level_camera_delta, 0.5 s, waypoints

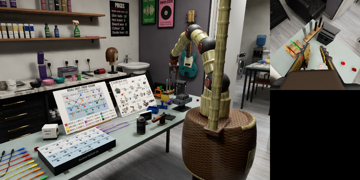R 374 415 1915, 11 84 53, 99 -10 -4, 37. Base. Camera 629, 0 27 96, 100 1 0

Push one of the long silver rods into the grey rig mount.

R454513575516516509500
